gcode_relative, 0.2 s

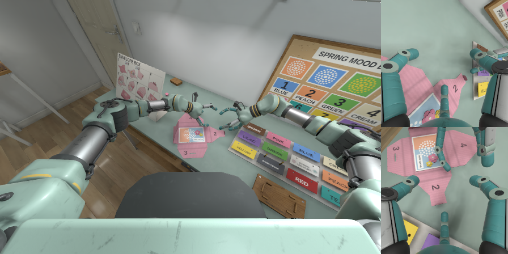R 551 -192 75, 12 71 -70, 80 -49 -36, 104, tips 0 -60 147, 52 30 147, -52 30 146. L 629 -105 58, 26 -73 -64, 7 -64 76, 105, tips 0 60 147, 52 -30 146, -52 -30 146. Base. Head 0 52. Camera 102 -2 619, 61 0 -79, 0 -100 0

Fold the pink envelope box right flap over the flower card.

T1 G91 G1 X0.2 Y0.8 Z-0.8 A0.0 B0.0 C0.0 S105.1
T2 G91 G1 X-1.1 Y1.0 Z0.1 A0.0 B0.0 C0.0 S105.0
